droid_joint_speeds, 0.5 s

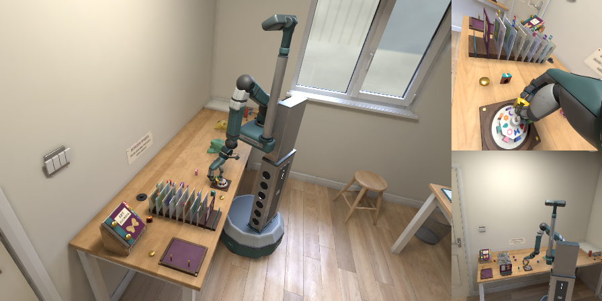R joints -86 46 131 -38 23, 62 461 49, -23 12 -97, 37 93 3, 21, tips 17 27 124, 21 63 126, 5 63 125. Torso joints 701. Base. Camera -641 1326 967, 51 -67 -53, -76 -65 9

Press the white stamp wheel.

[0.01, -0.09, 0.04, 0.06, -0.01, 0.73, 0.000, -0.002, 0.002, 0.000, 0.000, 0.000, 0.000, 0.000, 0.000, 0.000, 0.000, 0.000, 0.000]
